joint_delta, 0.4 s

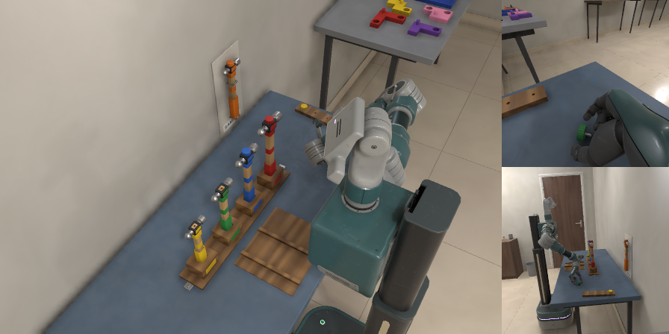R joints 62 81 -106 113 -144 96 23, 328 -517 24, 40 -46 -79, -76 -65 -1, 27, tips 14 18 124, 15 75 125, 7 43 74, -10 40 66, -22 40 59. Torso joints 612. Base. Camera -132 639 1304, 40 -54 -74, -83 -55 -4

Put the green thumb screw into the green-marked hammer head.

R541525542453655468293500t500501500i500500500m500500500r500500500l500500500 B500500500
